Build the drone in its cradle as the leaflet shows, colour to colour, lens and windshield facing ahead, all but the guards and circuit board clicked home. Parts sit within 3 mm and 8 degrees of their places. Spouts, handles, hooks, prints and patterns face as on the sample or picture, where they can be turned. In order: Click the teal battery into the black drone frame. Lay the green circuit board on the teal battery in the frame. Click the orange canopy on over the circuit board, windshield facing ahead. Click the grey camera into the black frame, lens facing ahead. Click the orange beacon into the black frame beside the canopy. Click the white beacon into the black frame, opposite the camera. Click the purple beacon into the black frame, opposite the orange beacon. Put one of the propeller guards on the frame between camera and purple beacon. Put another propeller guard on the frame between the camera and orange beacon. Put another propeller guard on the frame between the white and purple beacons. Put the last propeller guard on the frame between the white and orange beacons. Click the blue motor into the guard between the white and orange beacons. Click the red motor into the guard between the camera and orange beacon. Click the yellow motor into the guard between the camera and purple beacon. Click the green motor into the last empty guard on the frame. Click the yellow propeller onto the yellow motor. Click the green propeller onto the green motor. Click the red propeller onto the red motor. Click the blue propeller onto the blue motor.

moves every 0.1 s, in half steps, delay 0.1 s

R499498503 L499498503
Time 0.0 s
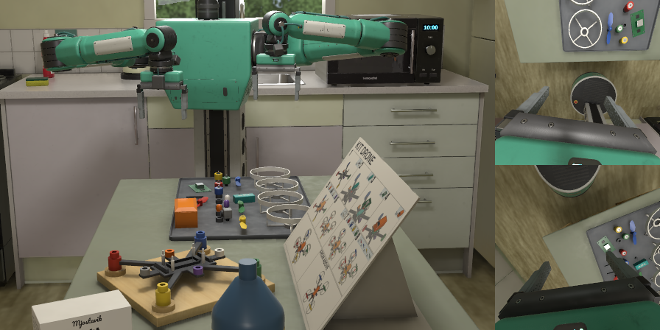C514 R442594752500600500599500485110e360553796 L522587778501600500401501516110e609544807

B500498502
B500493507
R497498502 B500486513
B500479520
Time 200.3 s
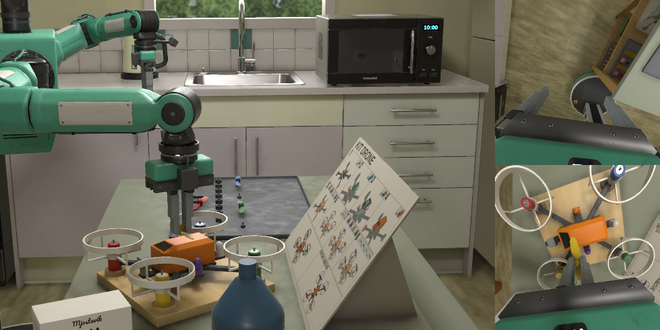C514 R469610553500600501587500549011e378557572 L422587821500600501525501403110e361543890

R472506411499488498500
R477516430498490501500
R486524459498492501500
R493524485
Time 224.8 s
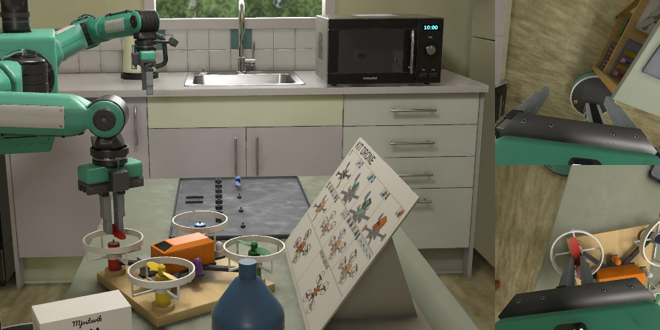C514 R437616574501600499582500558011e343556575 L422587821500600501525501403110e361543890

R498520501
R497522499
R498524501
R498518501
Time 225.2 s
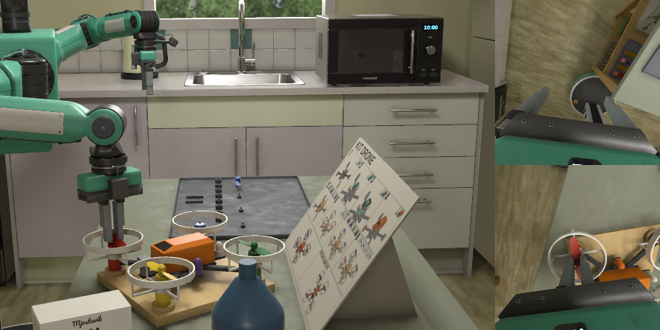C514 R437620574503600495581501559011e342555575 L422587821500600501525501403110e361543890

hold
R498518501503500501500
hold
R498516501
R498508501e500508500
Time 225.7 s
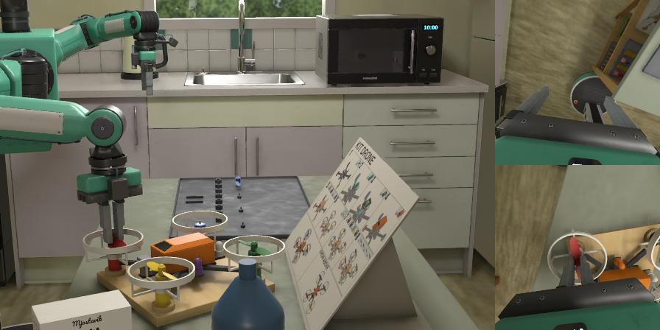C514 R437620574503600494581501558011e342555575 L422587821500600500525501403110e361544890

R498500501503500501510e500510500
R498498501
hold
hold
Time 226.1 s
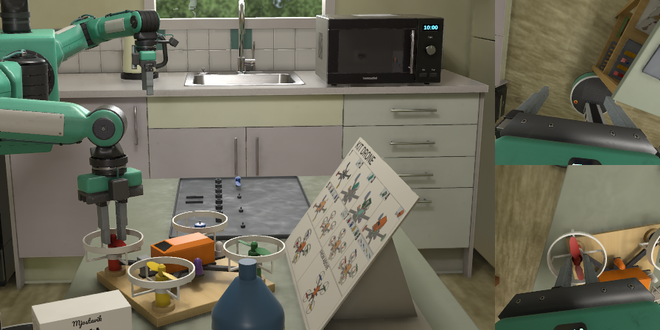C514 R437620573503600495581501559021e342556575 L422587821499600501525501403110e361544890

R497494502
R498480501
R500466504500500500507
R507452526500504500500
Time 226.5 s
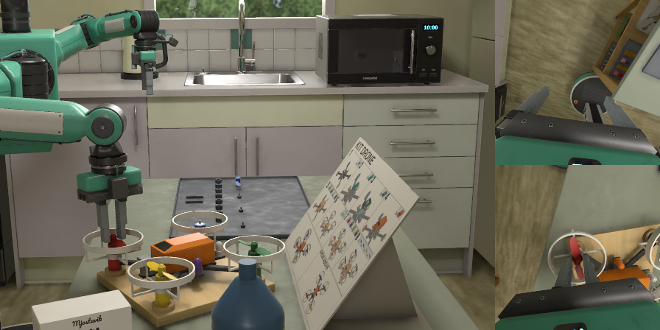C514 R437619574503600496581500558021e342556575 L422586821500600501525501403110e361544890

R514446552500506500500
R525462581500508500500e534504490
R532484598500510500500e549508488
R536498605502512499500e564504488
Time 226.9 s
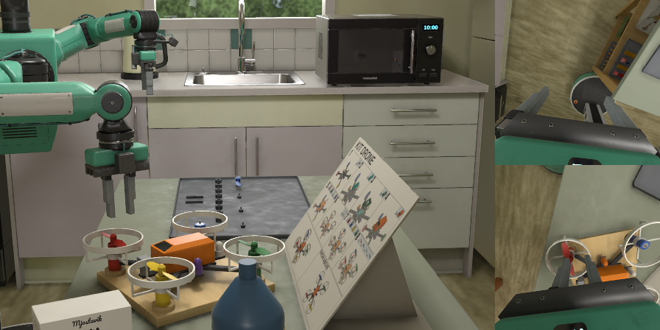C514 R440609584503600496583500555028e346556574 L422586821500600501525501403110e361543890

R536502605503510501500e573500489
R535502608503510501500e581504489
R535502608502510499500
R535502608502510499500
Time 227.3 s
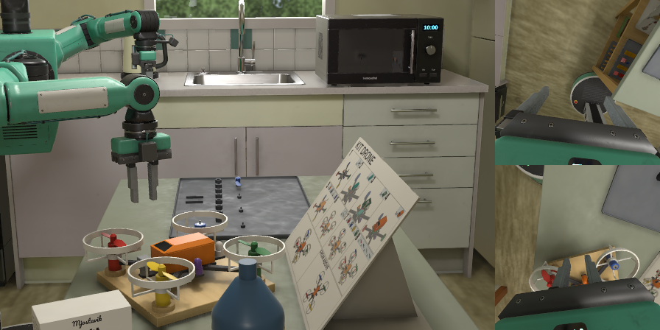C514 R448610607502600496588500548028e361556572 L422586821500600501525501403110e361544890

R534502606500510500500
R535500608500510500500
R534500606503510501500
R534500606503510501500
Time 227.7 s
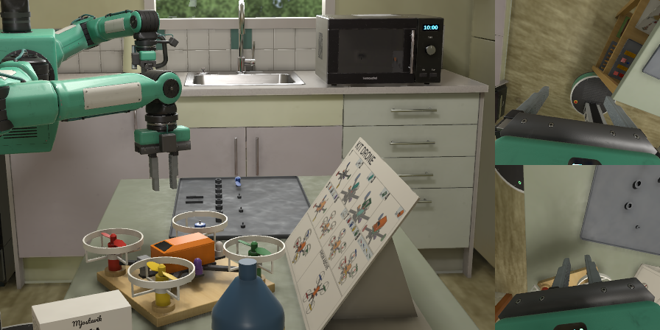C514 R456610630502600496591500541028e383557573 L422587821500600501525501403110e361544890

R534500606502512499500
R535500608502512499500
R534498606502510499500
R534498606502510499500e612504557
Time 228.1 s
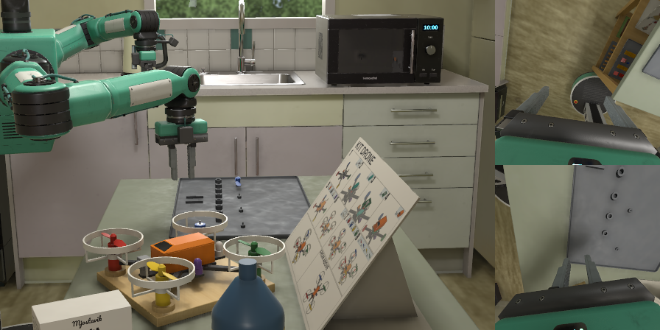C514 R464611653501600497594500533028e408559579 L422587821500600501525501403110e361544890

R534500606502510499500e606500563
R534504606502510499500e604504574
R534510606501510502500e598508580
R535514603503510501500e590508585
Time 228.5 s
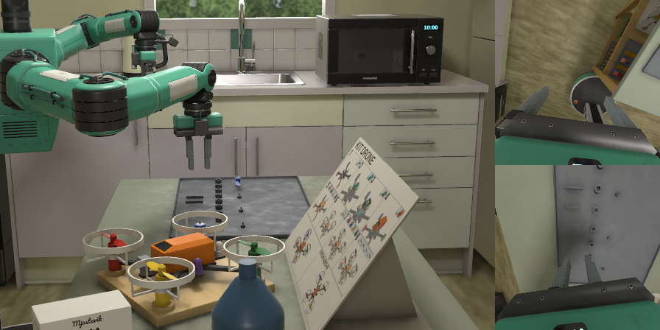C514 R471611677501600498597499526028e432560593 L422587821500600501525501403110e361543890

R535518603502510499500e581512586
R532524603502510499500e574516590
R532528603502510499500e567512590
R533532600502510499500e559520593
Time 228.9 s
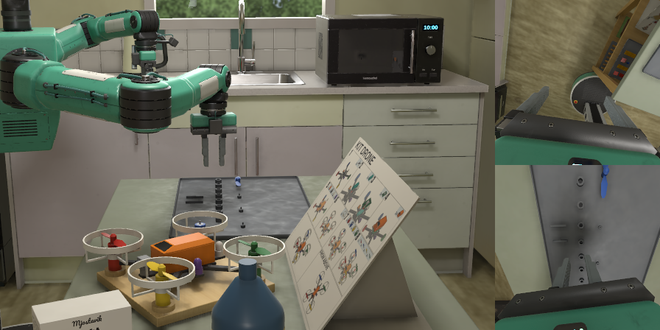C514 R479615700500600498598500519028e450562612 L422587821500600501525501403110e361543890

R533534597502510499500e551522591
R533538597502510499500
R532540596502510499500
R529534586502510499500
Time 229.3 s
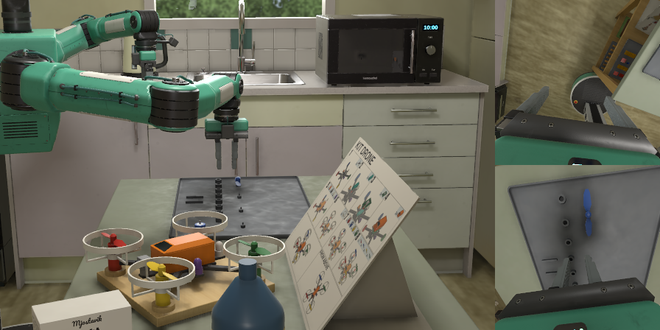C514 R486622719500600499599500512028e461566632 L422587821500600501525501403110e361544890

R525528572502508499500
R518522550
R510514531502502499500
R504504514
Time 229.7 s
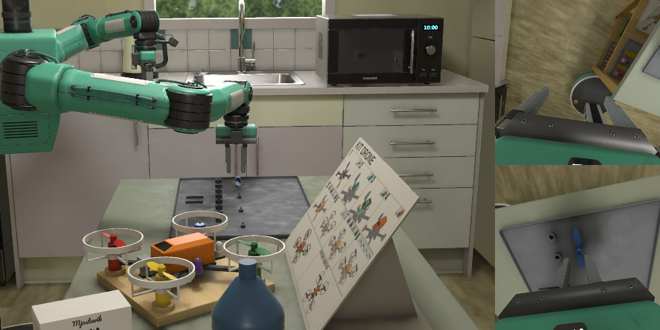C514 R492630738499600499600501505028e466570648 L422587821500600501525501403110e361544890

hold
hold
hold
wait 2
R498500494
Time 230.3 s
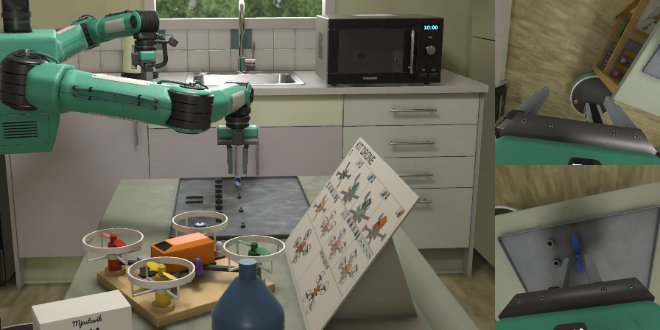C514 R493630740500600500600500505028e466571650 L422587821500600501525501403110e360544890

hold
hold
hold
R499504498
R499514498
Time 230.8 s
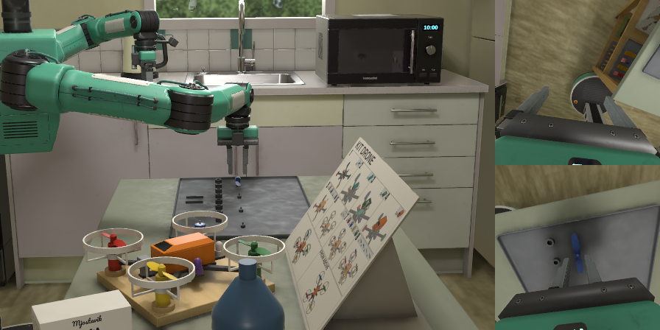C514 R493631739500600500600500505028e466571650 L422587821500600501525501403110e361544890

R499522498
R499524498
R499520498
R499512498
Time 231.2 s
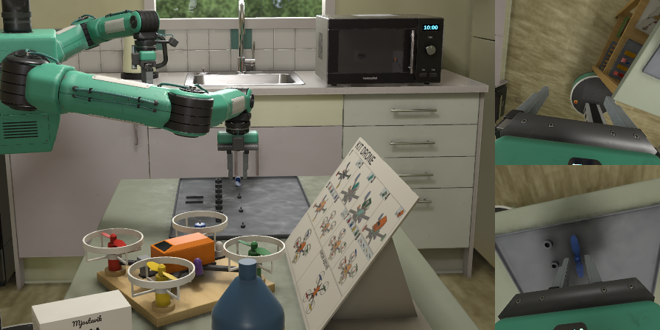C514 R493634739500600500600500505028e466573650 L422587821500600501525501403110e361544890

R499504498
hold
R499498498500500500471
hold
